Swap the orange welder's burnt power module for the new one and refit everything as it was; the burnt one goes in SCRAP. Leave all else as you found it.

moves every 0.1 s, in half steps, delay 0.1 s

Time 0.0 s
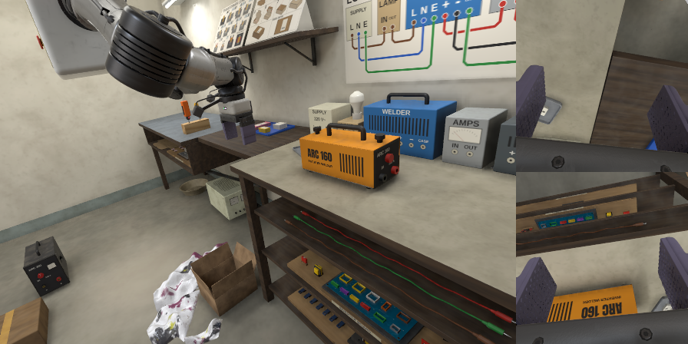C522 R479547437500600500446500584094e460488359 L469548529500600500446500584094e402507575

hold
B500497500
B500491500
B500481500
B500471500
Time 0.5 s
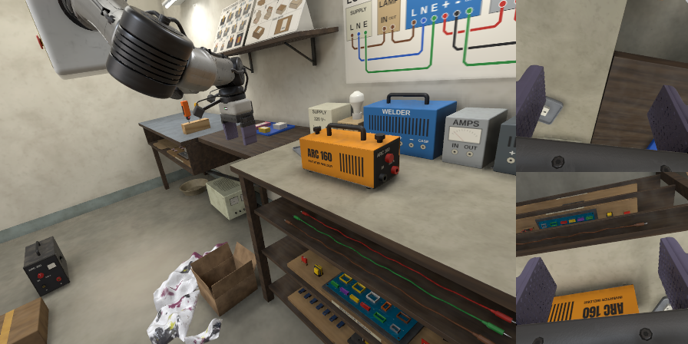C522 R481547434500600500446500584094e462488355 L471548526500600500446500584094e404507572

B500461500
B500453500
B500446500
B500441500
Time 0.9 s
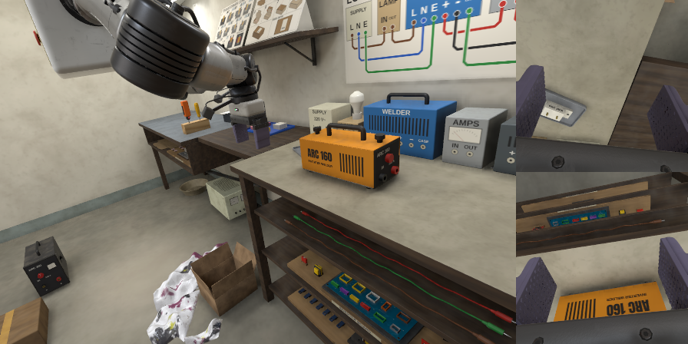C522 R491547418500600500446500584094e472488340 L481548510500600500446500584094e415507556

B500436500
B500432500
B500430500
B500429499
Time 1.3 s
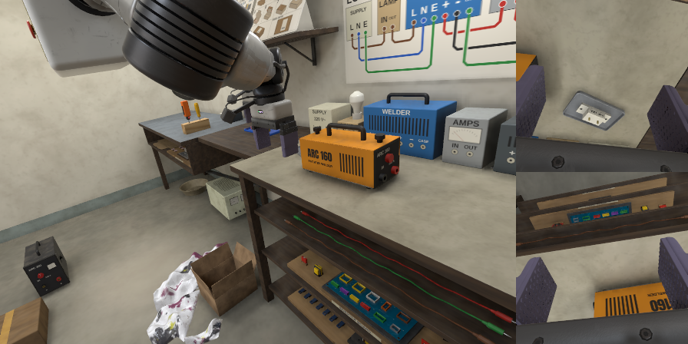C522 R507547394500600500446500584094e487488316 L497548486500600500446500584094e430507532

B500430499
B500432500
B500435500
B500440500
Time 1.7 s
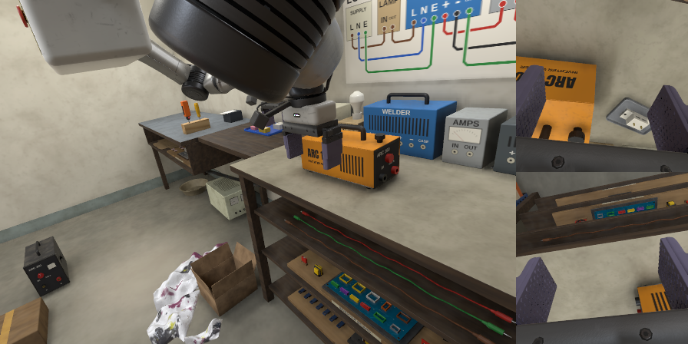C522 R522547369500600500446500584094e503488291 L513548461500600500446500584094e446507508

B500446500
B500453500
B500461500
B500470500
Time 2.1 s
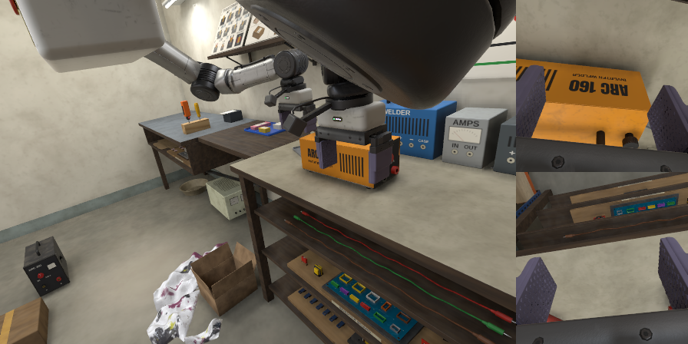C522 R534547352500600500446500584094e514488274 L524548444500600500446500584094e457507490

B500479500
B500489500
hold
hold
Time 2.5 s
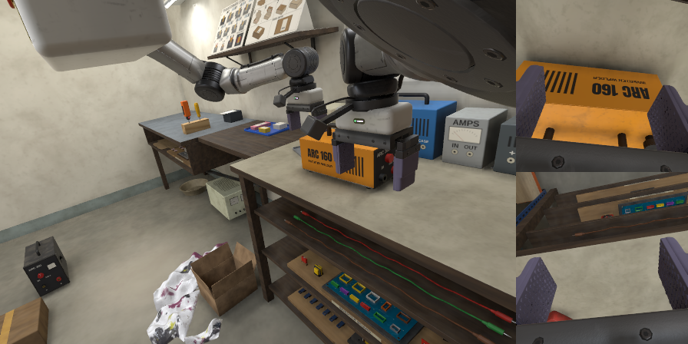C522 R537547347500600500446500584094e517488269 L527548439500600500446500584094e460507485

hold
hold
hold
R511502525500514500460 L505500514500530500460
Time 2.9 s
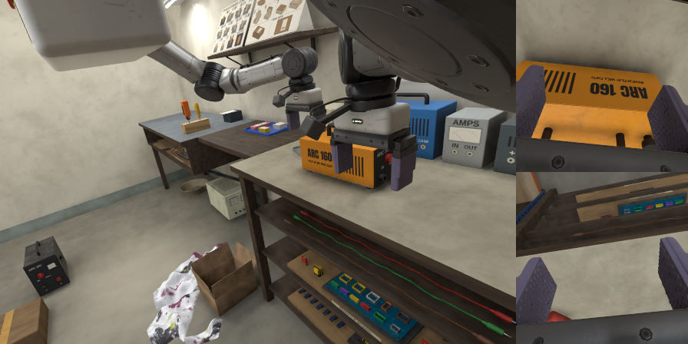C522 R537547347500600500446500584094e517488269 L527548439500600500446500584094e460507486

R522502551500528500460 L510502527500560500460
R538504586500546500460 L514502542500584500460
R549506608500560500460 L515502544500596500500
R554506621500568500460 L516502545500600500500
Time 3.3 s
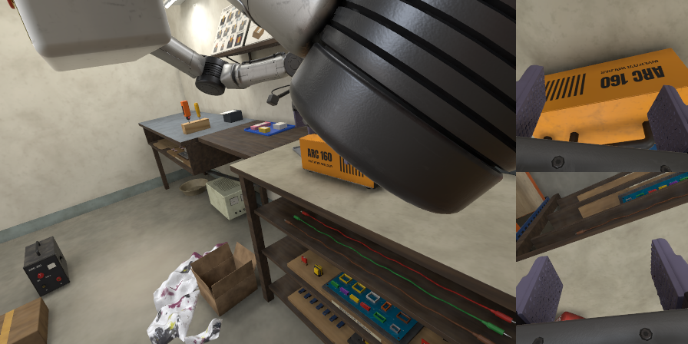C522 R544548363500600500475500597073e519506286 L529549446500600500499500600085e462500491

R556506623500568500464 L516502545500600500460
R556506620500568500500e538544633 L518502544500600500460
R556506620499570498500e537526632 L516502545500602500500
R559504621500570497500e525522635 L518502544500602500500
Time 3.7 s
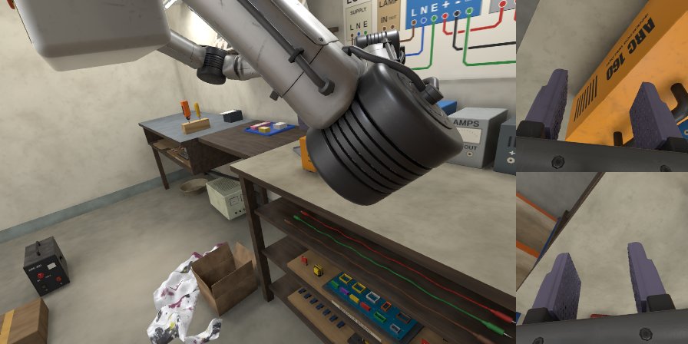C522 R556549389499600499525501597037e525518315 L533549456500600500566500575049e463493496

R556506623502568499500 L515502544500602500500
R556506620502568499500 L515504544500600500500
R558506619500570497500 L515502544500602500500
R556506617499568498500 L516502545500602500500e507470512
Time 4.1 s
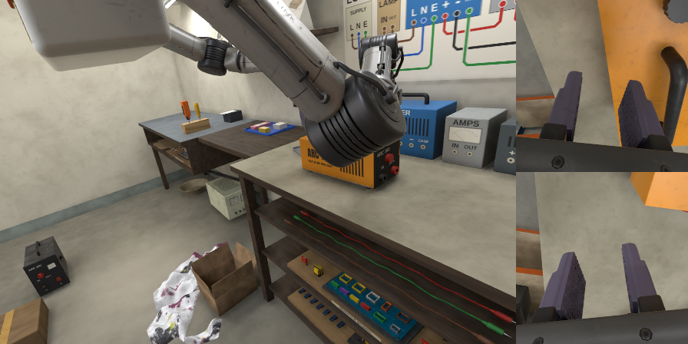C522 R568550415500600500569500573037e528520345 L536550465500600500599500511036e464487500

R554508614500566500500 L516502545500602500500e508470511
R543506592502554499500 L518502544500600500500
R532504564500538497500 L516502543500602500500
R517504530500520497500 L515502541499602498500
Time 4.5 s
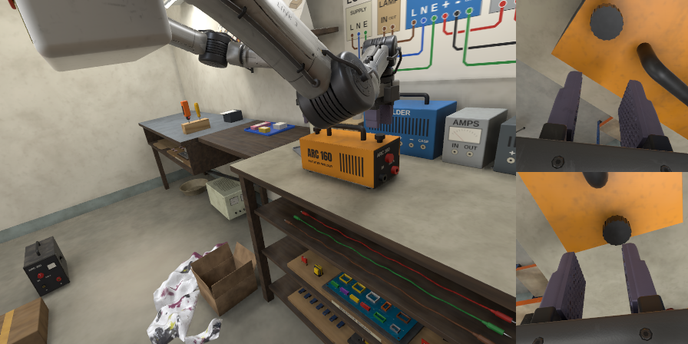C522 R577551435499600499591501541037e529512369 L540550475500600500581500441036e466482501

L515504541500600500500
L513504538500590500500
L512502531500576500500
L507500520500546500500
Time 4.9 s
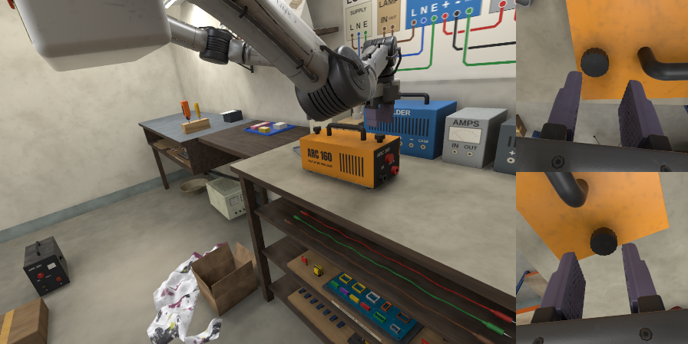C522 R577551436500600500593500538037e530512370 L543551483500600500528500404036e467480501

hold
hold
hold
hold
hold
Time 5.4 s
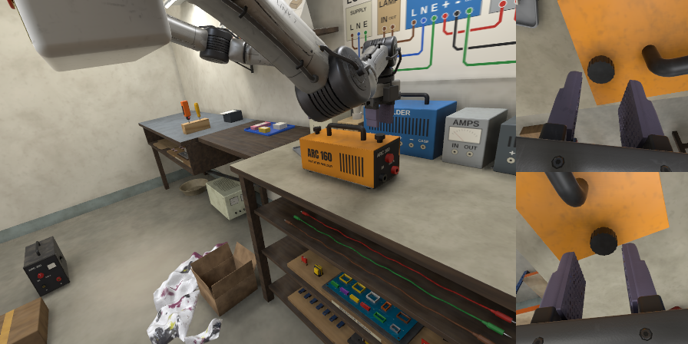C522 R577551436500600500593500538037e529512370 L543551484500600500521500402036e467479501

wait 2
Re504504499 Le501498504
Re506510498 L500498500e500500507
Re504514499 Le499506508
R500498500e504516499 Le499508508
